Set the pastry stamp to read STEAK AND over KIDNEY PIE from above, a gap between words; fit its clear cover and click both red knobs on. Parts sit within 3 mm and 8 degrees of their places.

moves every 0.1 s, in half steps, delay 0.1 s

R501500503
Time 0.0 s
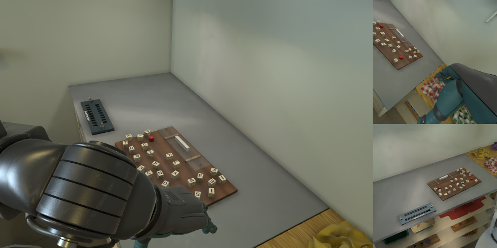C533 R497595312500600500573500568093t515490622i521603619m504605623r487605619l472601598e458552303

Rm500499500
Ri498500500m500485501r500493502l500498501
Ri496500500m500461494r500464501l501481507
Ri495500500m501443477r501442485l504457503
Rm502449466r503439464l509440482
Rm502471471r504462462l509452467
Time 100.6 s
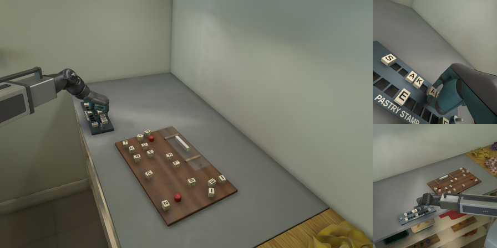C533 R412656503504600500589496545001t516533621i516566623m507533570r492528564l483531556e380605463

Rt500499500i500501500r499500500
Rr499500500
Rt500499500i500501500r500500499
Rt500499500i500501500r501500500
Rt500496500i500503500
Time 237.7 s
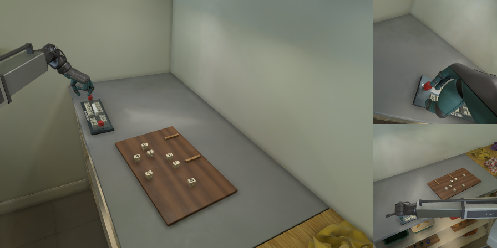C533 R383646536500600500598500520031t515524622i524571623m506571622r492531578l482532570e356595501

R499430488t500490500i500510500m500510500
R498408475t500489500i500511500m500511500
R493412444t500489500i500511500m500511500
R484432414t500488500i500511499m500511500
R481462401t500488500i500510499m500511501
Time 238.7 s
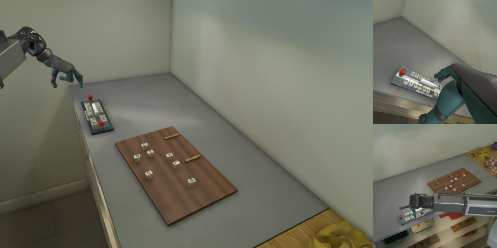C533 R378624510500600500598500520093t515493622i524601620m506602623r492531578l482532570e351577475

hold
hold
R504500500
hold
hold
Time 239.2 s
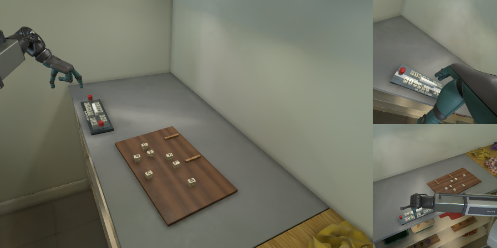C533 R378624509500600500598500520093t515490622i524603619m506605623r492531578l482532570e351577475

hold
hold
hold
hold
hold
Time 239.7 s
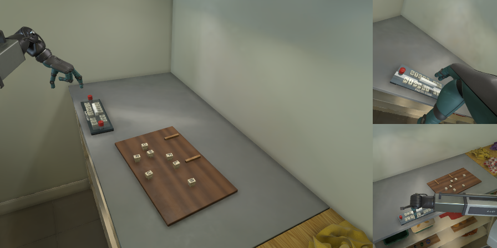C533 R378624509500600500598500520093t515490622i524603619m506605623r492531578l482532570e351577475

done
